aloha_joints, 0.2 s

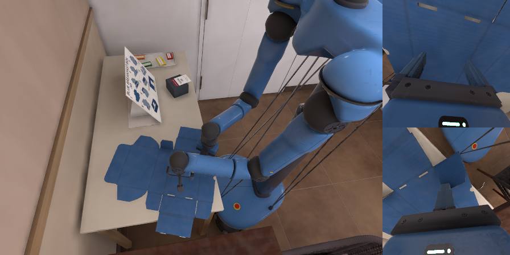R joints -46 4 102 0 -105 -15, 346 61 67, 1 2 -100, -88 48 0, 0. L joints -5 6 95 9 -102 -92, 470 150 46, -3 -15 -99, 99 -15 0, 94. Torso joints 714. Base. Camera 455 564 1002, -3 -59 -80, -100 2 3
[-0.082, 0.110, 1.656, 0.156, -1.777, -1.608, 1.00, -0.804, 0.073, 1.776, 0.006, -1.833, -0.264, 0.00, 0.714, 0.000, 0.000, 0.000]

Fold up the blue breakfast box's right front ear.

[-0.016, 0.188, 1.591, 0.121, -1.788, -1.593, 0.57, -0.738, 0.153, 1.708, 0.035, -1.804, -0.436, 0.43, 0.715, 0.000, 0.000, 0.000]
